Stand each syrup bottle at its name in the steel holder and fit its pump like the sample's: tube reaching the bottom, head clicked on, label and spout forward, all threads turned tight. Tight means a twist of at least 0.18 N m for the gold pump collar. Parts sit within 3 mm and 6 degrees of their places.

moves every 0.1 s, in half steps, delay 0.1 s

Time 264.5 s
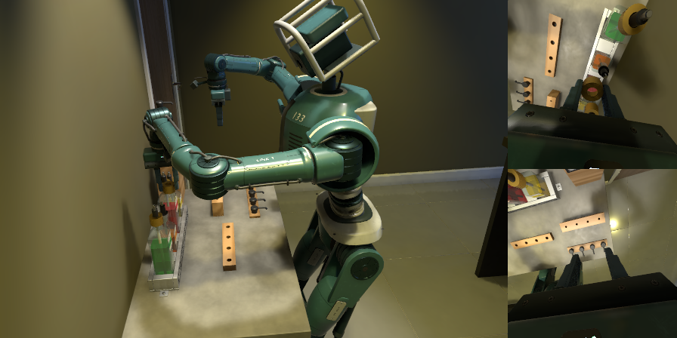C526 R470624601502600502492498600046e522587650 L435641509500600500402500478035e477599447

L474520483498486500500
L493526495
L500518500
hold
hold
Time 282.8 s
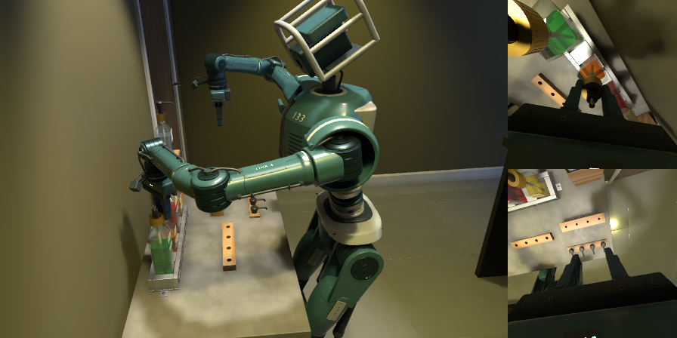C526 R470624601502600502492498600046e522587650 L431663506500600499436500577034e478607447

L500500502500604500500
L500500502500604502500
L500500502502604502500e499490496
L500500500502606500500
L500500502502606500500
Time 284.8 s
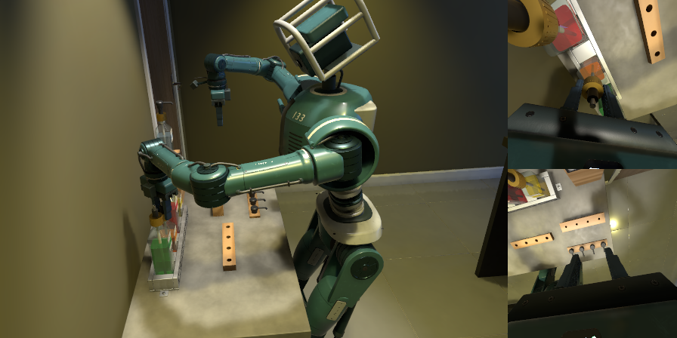C526 R470624601502600502492498600046e522587650 L430664506499600499580500440036e477605447

hold
hold
hold
hold
R507514503 L500484500e500486498
R516534507 L502462500500498500500e499476496
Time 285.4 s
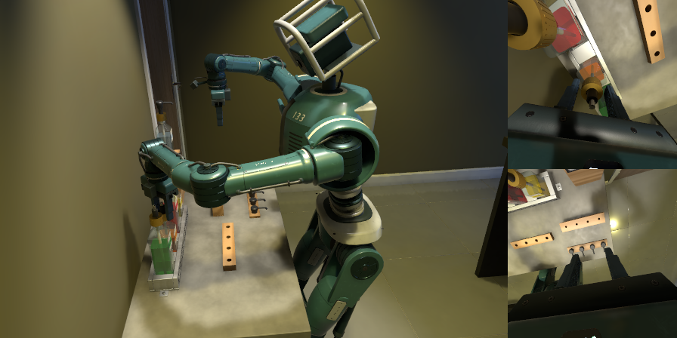C526 R471624601501600502492498600046e522587650 L431663506499600499579500439046e478605447

R530562514 L505432495500494500500e500462490
R541588520 L510408488500486500500
R548602523 L522404469500468500500
R552608524 L534412450500450498500
R554610523 L543430434502434498500
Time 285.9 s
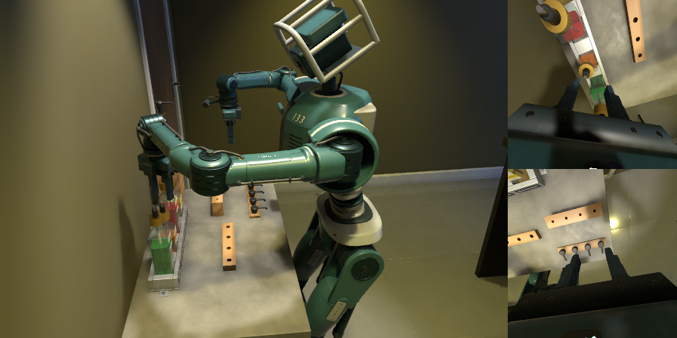C526 R481646605502600502492498600046e533598654 L434642501499600499589501455046e478595442

R552610522 L550444426502422500500
R547610521 L556456419500416498500e542480418
R545610519 L559466414500414498500e552478415
R534600515e520492500 L559474412500414498500
R521586510e493484504 L560480409500416498500
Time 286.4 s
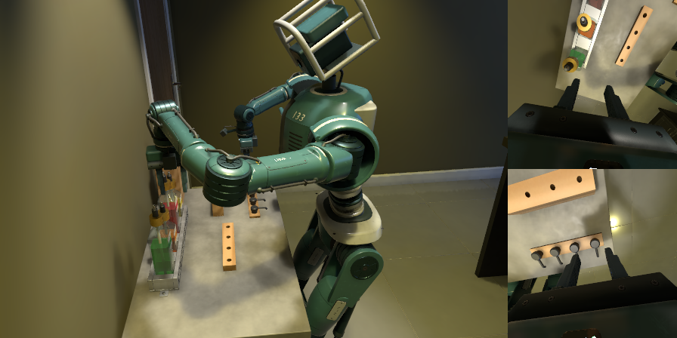C526 R495677610502600501492499600046e551603654 L449628479499600500596501528046e489588420

R509560504e476482503 L562484409500416498500
R502536500 L562488409502414498500
R500514498 L562490409502414498500
L562494407500416498500
R500500500 L566496404500416498500
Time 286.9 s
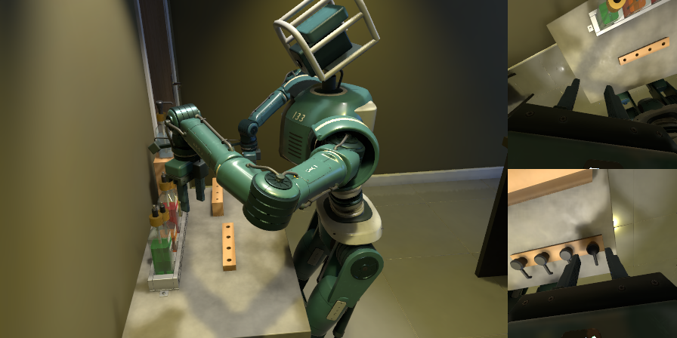C526 R497688611502600501492499600046e547601654 L465624454499600500546500589046e510587399

L566498404500422498500
L561498411500442498500
L553498421500464498500
L537498445500482498500
L522498467500494498500
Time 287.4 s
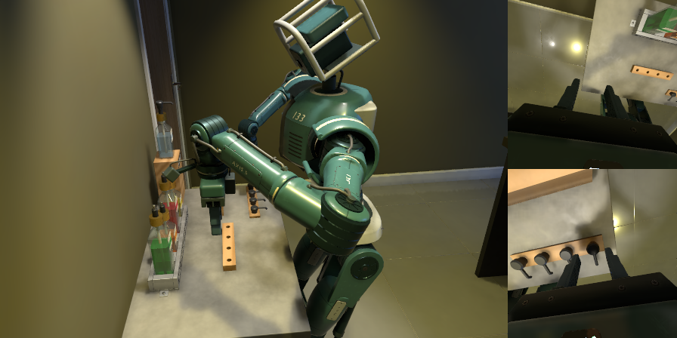C526 R497688611502600501492499600046e547601654 L481623430499600500493500600046e536592387

L509500486
hold
hold
L500500500
R500502500
R500512500498500500500
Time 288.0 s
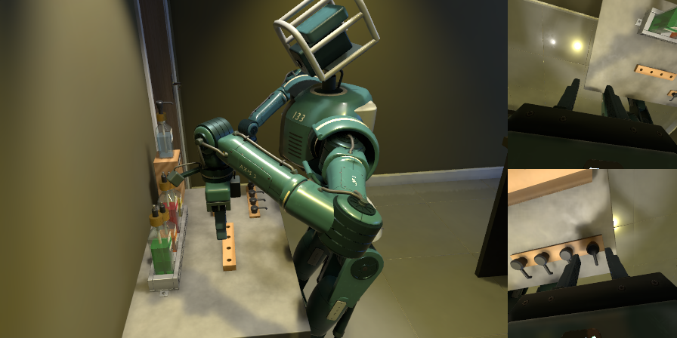C526 R497688611502600501492499600046e547601654 L483623428500600500492500600046e541593386

R502524500
R500536500
R500542500500500502500
R502536500
R500524500
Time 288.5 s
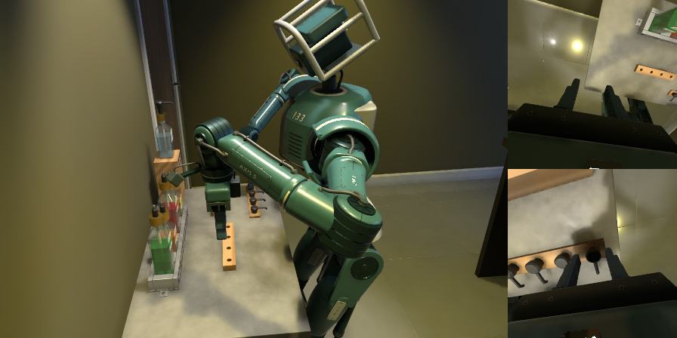C526 R497697611501600501492499600046e542601654 L483623428500600500492500600046e541593386

R500512500
hold
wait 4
R498498500
hold
hold
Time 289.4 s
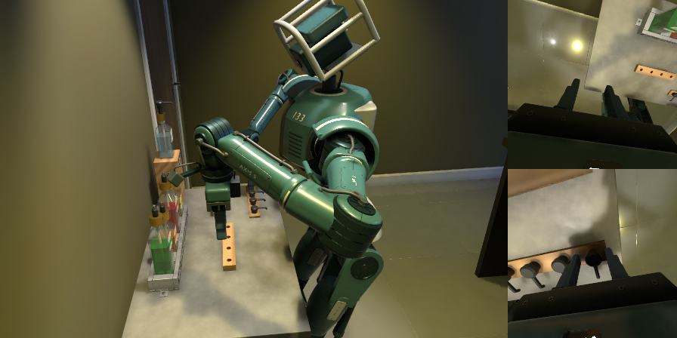C526 R497699611501600501492499600046e540601654 L483623428500600500492500600046e541593386

hold
R500500500500500500470
hold
hold
hold
hold
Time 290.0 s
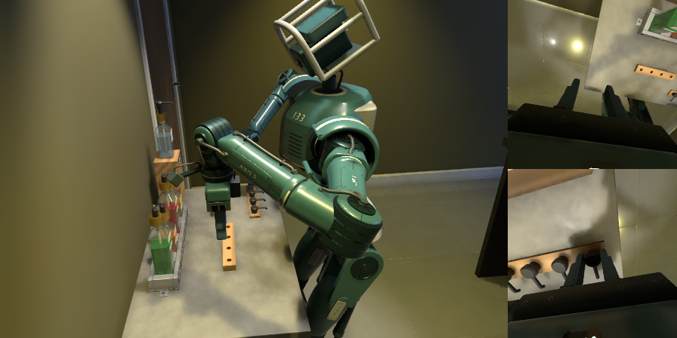C526 R497699611501600501492499600028e540601654 L483623428500600500492500600046e541593386

hold
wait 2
R502488500
R500474500
R499462496
R496452491
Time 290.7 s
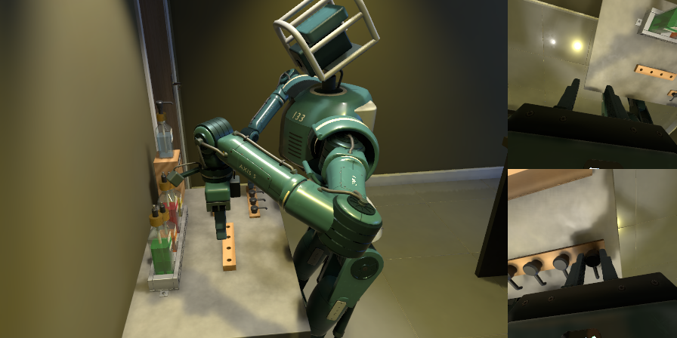C526 R497696611501600501492499600027e542600654 L483623428500600500492500600046e541593386

R481440469
R465432442
R452436418500500498500
R443444404
R438448399
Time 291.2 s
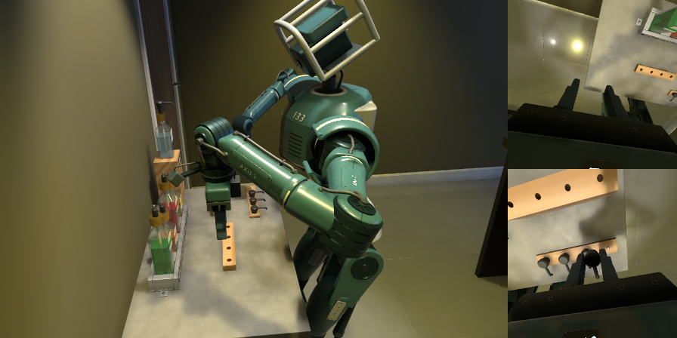C526 R489680600501600501492499600027e534600654 L483623428500600500492500600046e541593386

R438450399
R438450399
R437450397
R437450397
R438448399498502502500
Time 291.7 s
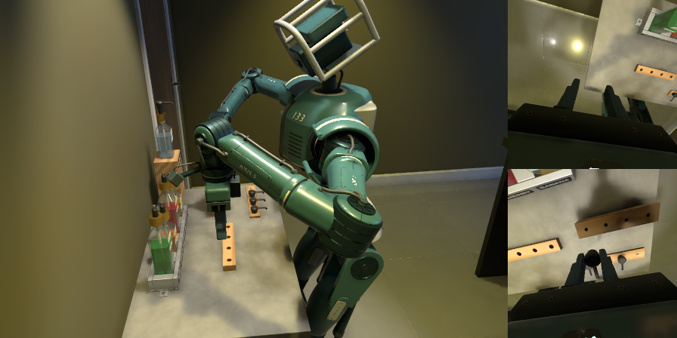C526 R470665569501600501492499600027e493593635 L483623428500600500492500600046e541593386

R438448399e421472408
R438450399e430470402
R437450397e440474398
R437450397e449478396
R438450399e459478394
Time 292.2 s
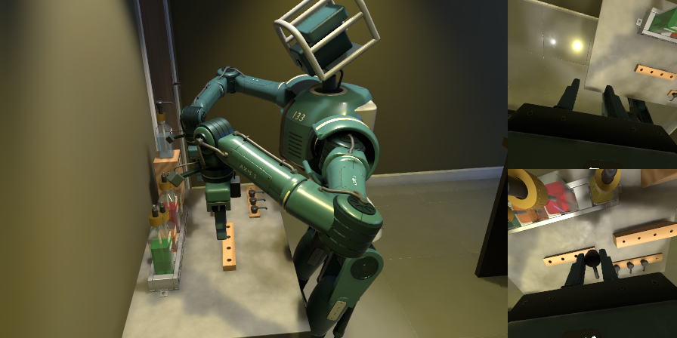C526 R453652544500600501493499600027e477587614 L483623428500600500492500600046e541592386

R438450399e469480392
R438452399e476484387
R440460400e486486384
R450486419500500502500e493498399
R461512441
